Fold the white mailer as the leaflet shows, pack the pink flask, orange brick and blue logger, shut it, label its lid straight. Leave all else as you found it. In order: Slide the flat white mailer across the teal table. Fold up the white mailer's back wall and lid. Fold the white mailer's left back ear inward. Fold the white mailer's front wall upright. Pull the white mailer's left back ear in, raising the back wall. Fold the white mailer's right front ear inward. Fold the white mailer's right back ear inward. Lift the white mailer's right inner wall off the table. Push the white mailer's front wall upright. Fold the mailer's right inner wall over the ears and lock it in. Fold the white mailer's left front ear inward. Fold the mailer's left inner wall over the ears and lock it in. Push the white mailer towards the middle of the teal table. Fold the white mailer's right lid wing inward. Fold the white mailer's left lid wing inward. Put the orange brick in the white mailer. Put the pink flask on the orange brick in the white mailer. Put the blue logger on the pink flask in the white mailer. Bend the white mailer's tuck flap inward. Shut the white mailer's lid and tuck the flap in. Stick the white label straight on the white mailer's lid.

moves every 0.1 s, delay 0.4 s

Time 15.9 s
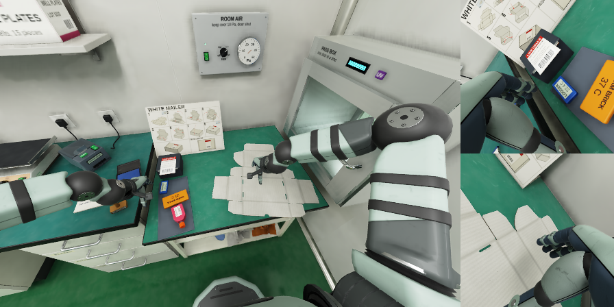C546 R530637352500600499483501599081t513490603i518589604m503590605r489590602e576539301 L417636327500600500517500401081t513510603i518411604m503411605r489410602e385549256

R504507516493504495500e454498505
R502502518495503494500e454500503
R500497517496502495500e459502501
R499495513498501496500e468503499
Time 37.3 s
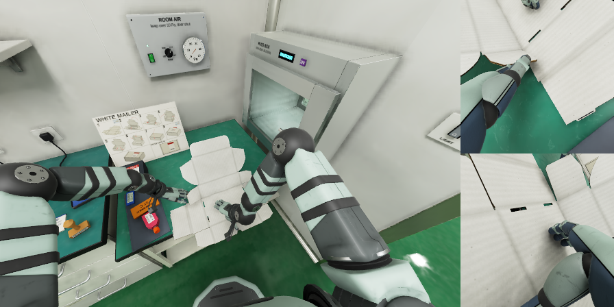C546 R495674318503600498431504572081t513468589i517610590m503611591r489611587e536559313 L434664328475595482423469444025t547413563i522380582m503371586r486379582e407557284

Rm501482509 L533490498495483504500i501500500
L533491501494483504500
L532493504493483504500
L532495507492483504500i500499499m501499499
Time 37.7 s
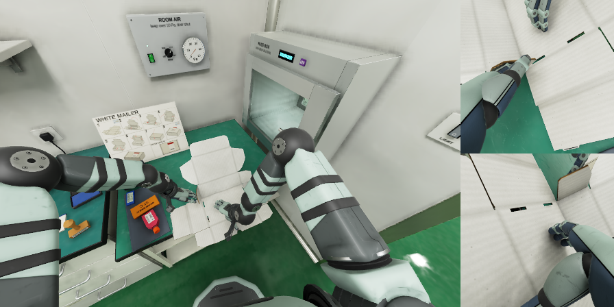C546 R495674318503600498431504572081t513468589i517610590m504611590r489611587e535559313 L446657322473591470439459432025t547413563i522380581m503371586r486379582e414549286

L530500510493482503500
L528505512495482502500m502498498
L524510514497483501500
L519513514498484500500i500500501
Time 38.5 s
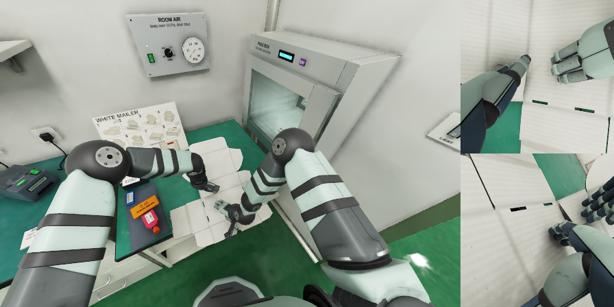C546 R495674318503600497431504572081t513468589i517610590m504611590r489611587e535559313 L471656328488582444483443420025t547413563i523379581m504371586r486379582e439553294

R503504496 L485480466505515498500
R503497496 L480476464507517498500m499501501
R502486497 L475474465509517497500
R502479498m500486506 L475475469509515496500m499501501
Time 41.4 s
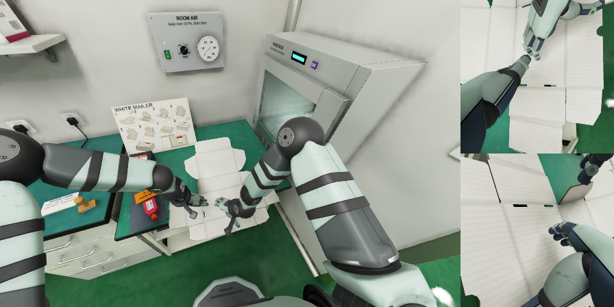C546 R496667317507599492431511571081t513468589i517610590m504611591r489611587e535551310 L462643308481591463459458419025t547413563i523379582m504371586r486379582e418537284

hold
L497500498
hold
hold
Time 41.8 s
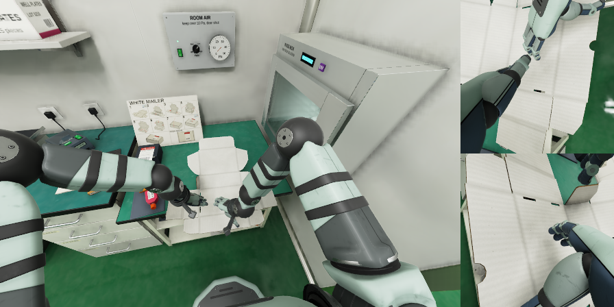C546 R495667317507599492431511571081t513468589i517610590m504611591r489611587e534551310 L461643309481591463459458419025t547413563i523379582m504371586r486379582e418538282

hold
hold
hold
hold
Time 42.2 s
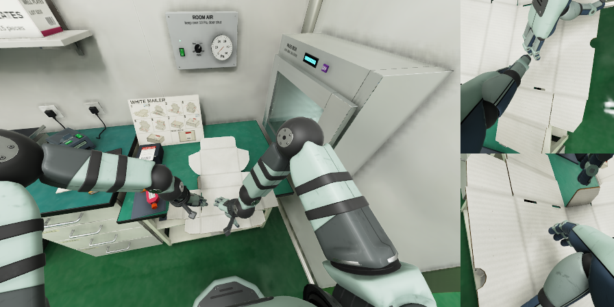C546 R496667317508599492431511571081t513468589i517610590m504611591r489611587e537551309 L462644308481591462459458419025t547413563i523379582m504371586r486379582e421538282

hold
R501498501499500499500 L502504495502502499500
R502497504497500497500 L504508491503505497500
R503495508495499495500 L505515485505508495500
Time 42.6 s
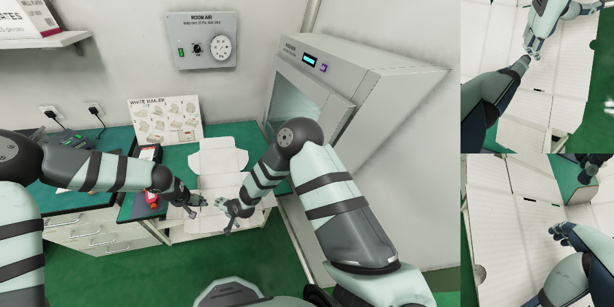C546 R496667317508599492431511571081t513468589i517610590m504611591r489611587e535551309 L461643308481591463459458419025t547413563i523379582m504371586r486379582e419538282

R503493511493499493500 L506521480508511493500
R504492514492499491500 L508525477510513491500
R504492515491499491500 L508527476510513491500
R504492515491499491500 L509528475509514491500
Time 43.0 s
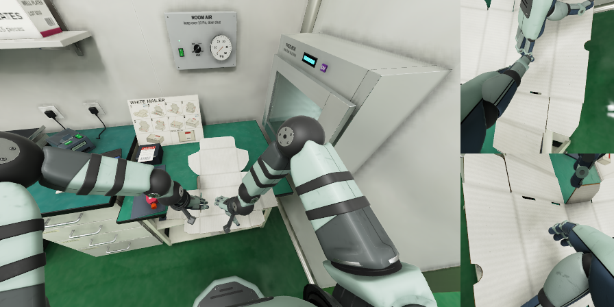C546 R496667318511599489431515571081t513468589i517610590m504611591r489611587e535550309 L462646306482592466453462420025t547413563i523379582m504371586r486379582e418539282

R504492514491499490500 L509528475509514491500
R505492514491498490500 L509527476510514491500
R505492514491498491500 L509527475510514491500
R505493513491499491500 L508527478510513491500
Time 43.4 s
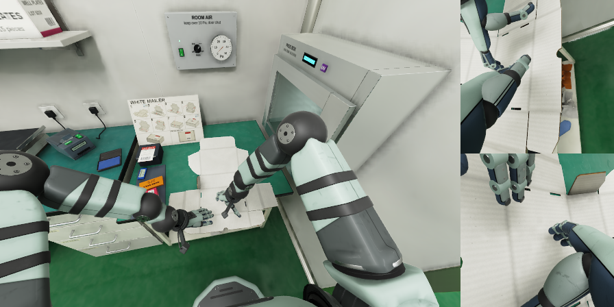C546 R499663324523595477433532567081t513468589i517610590m504611591r489611587e535546308 L466657297489598482435479427025t547413563i523379582m504371586r486379582e411549283

R504496512492500492500 L507526483509511492500
R503502508494499494500 L507523490507507494500e491538488
R503508505496499496500 L508521496505504495500
R504512501 L508520499503502496500
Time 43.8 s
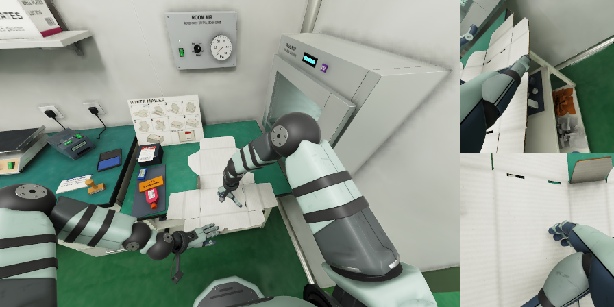C546 R501660330535588467436548560081t513468589i517610590m504611591r489611587e531546306 L470668288498600495421496438025t547413563i523379582m504371586r486379582e400569280

R504514498499500499500 L507519502502501496500
R505513496 L507517504502500496500
R506511494 L507515506502500497500
R507511493 L506508511502500498500
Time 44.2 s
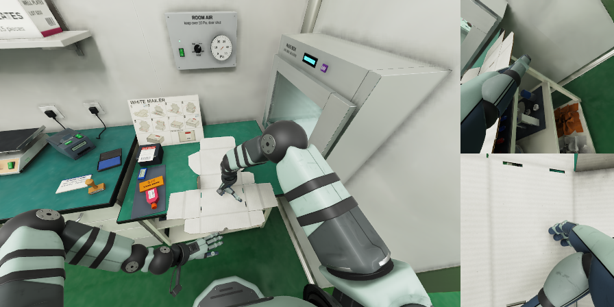C546 R502662334544580459441560554081t513468589i517610590m504611591r489611587e527551307 L473680284509599505415510448025t547413563i523379582m504371586r486379582e395586275

R507511493i501500500m499502501 L506500516
Rm499502502 L505489514
L504480510
Ri501499501 L504473511500499501500r497499499
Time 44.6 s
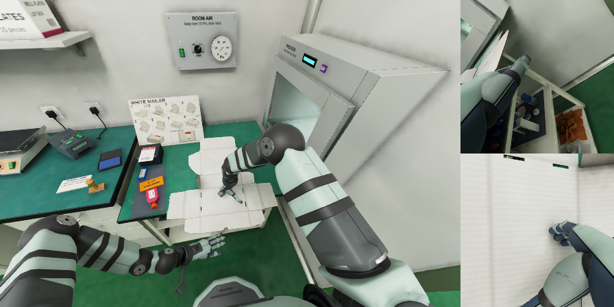C546 R503665334543582461440558556081t513468589i517610589m504609589r489611587e527554309 L476687287514599508416516449025t547413563i523379582m504371586r486379582e398594276

Rm499503503 L505471513499498501500e498476504
L505471517498498502500r496497496
Ri502499501m499503503 L504473520498498503500r495496496
Ri501500500 L503476523498498504500r495496495
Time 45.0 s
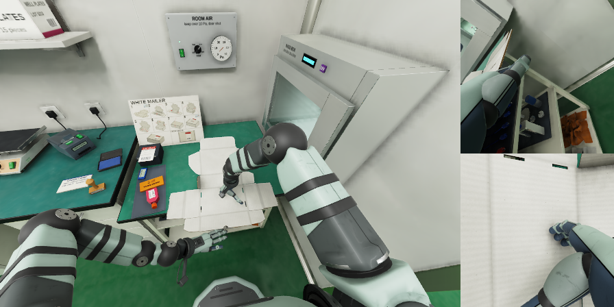C546 R503665334541583462439556556081t513468589i517611589m504610589r489611587e528553309 L477682291514599509415516449025t547413563i523379582m504371586r489381585e399591279

Ri499500500m499504503 L503480525497497504500r495496495
R506510494495500496500i499500500 L502484527496497505500r495495494
R506511494496500497500m499504502 L502487528496497506500r494495493
R507513493498500499500 L501492525497496505500
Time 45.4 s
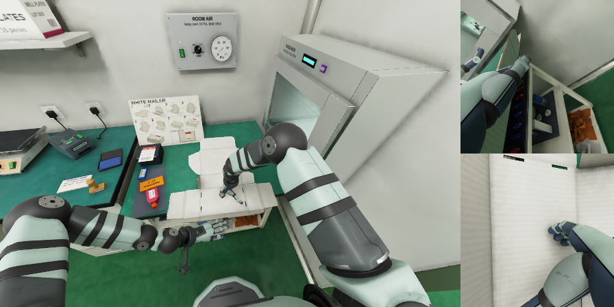C546 R503665335541583462439556557081t513468589i518610590m504609590r489611587e528554309 L479671298510599507416512447025t547413563i523379582m504371586r486380584e400580281

R508516493500500502500m499505501 L500495519498496504500
R508518493503500505500m499505500 L498497509r494496494
R508519493504500506500m498506500 L496497500499498502500r494497495
R506518494502500504500m498506499 L490497487498497502500r495498497
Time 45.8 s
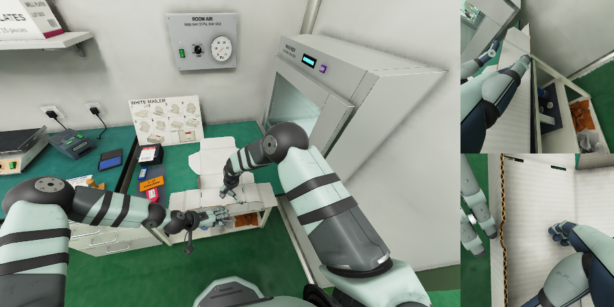C545 R503665335540584464439554557081t513468589i518610590m504609592r489611587e529553310 L479666307504600502417504445025t547413563i523379582m504371586r487381585e406569286

R505516495500500501500m498506499 L483494478498496502500r496499498
L478490472497493503500r498500500e479490484
Rt499501500m498506499 L477485472497490503500r503503505e482487483
Rm498507499 L479482481497486503500r504504505
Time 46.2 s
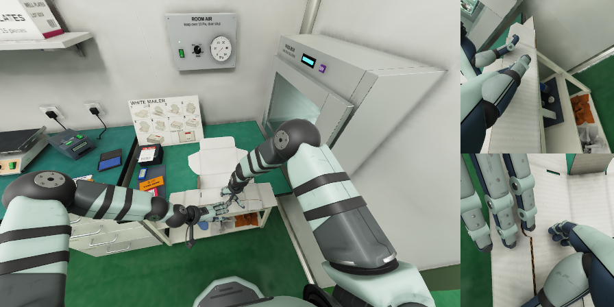C545 R503668334527593475432537563081t513468589i518610590m504609592r489611587e534552311 L477664310499600500419499442025t547413563i523379582m504371586r483375576e408566288

Rm499507498 L481481492496483504500r504504505
L486483508496482503500
Rm499508498 L489486521496482502500r501500501
L491488531497481502500
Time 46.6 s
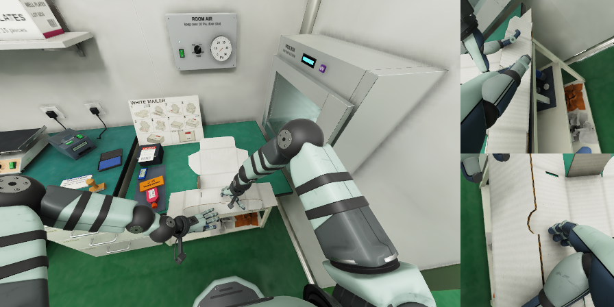C545 R504669334525594478431533564081t513469589i518610590m503609592r489611587e537552312 L468659298496600496427494432025t547413563i523379582m504371586r482375578e401561282

L492490536497481501500
Rm500508498 L493491538497481501500
L493491538498481501500
L493490537498481501500
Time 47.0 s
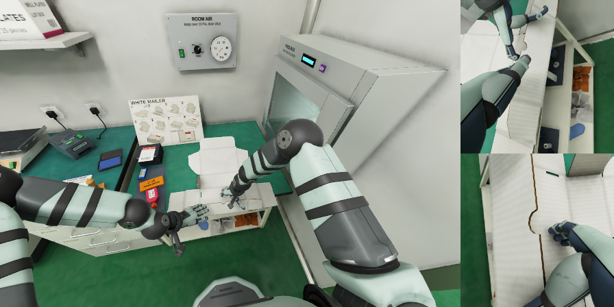C545 R503669334525594478431534564081t513469588i518610590m503610591r489611587e536552312 L462652302494599490447488416025t547413563i523379582m504371586r485378581e402551280

Rt499500501 L493491534498482501500e513496506
Rm500509498 L496494522499488501500
L498499509
Rm499509497
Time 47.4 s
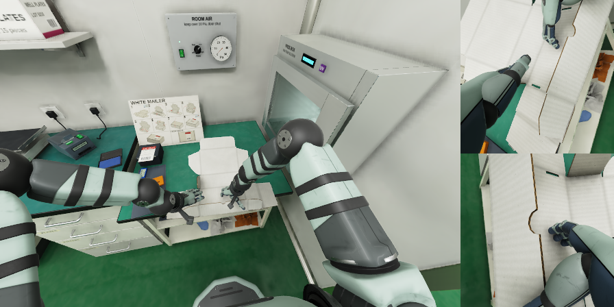C545 R503669333525594478431534564081t513469588i518610590m503610591r489611587e536552312 L458647318496599485474484405025t547413563i523379582m504371586r485378582e410545282

hold
Rt499501500m499509497
hold
Rm499509497
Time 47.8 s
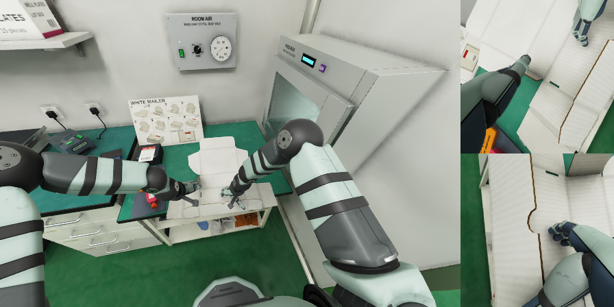C545 R503669333525594478431534564081t512469589i518610590m504610591r489611587e536552312 L457645325497599483488483402025t547413563i523379582m504371586r485378582e413544284

Rt500501500 L499501501
Rt500501500
Rt501500500
Rt500500501m500510497 L500501502
hold
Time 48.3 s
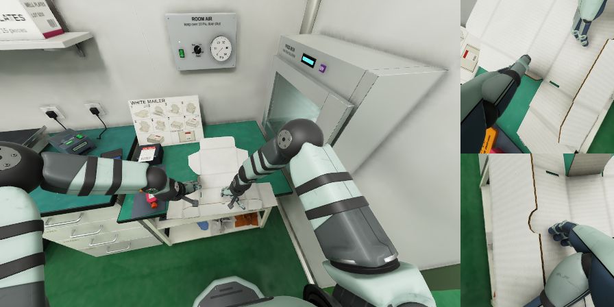C545 R504669333525594478431534564081t512469589i518610590m503610591r489611587e536552312 L457645325497599483487483402025t547413563i523379582m504371586r485378582e413544284

Lt503501500i499501500
Rm499510496 L500501501t520517508i498503503m500503502r501501500
Lt525545521i497506505m500505503r502503502
Rt499500500 Lt508574532i496508506m500514505r503507504
Rt499500499 Lt471589527i497508505m500514503r503508504
Lt445580509m500509501r503505502
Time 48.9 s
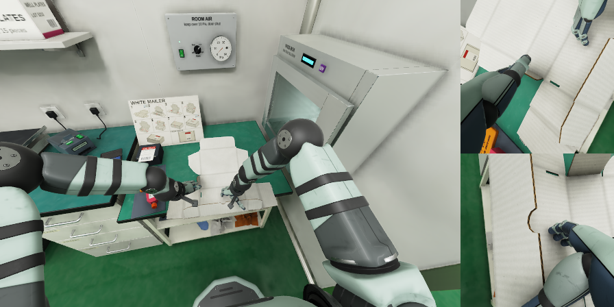C545 R504669333525594478431534564081t513469589i518610590m504610591r489611587e536552312 L456646325497599483487483402025t547413563i523380582m504371586r485378582e413544284

Lt453550496m500504499r502504501
Lt473525491m500502500r501502501
Lt489510493
Lt496504496
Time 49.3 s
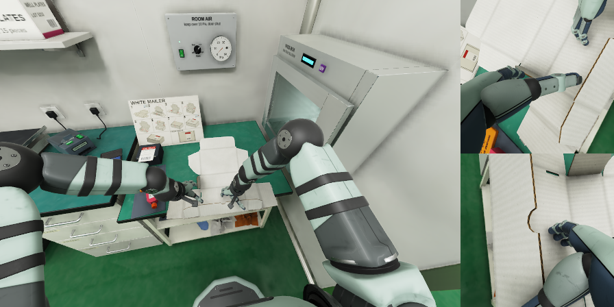C545 R504669333525594477431534564081t512469589i518610590m504611591r489611587e536552312 L456646325497599483487483402068t568464589i519387588m504381591r487383585e413544284

Lt497501497
L499502505500502500500
L498503512500504500500
L495506524499508500500
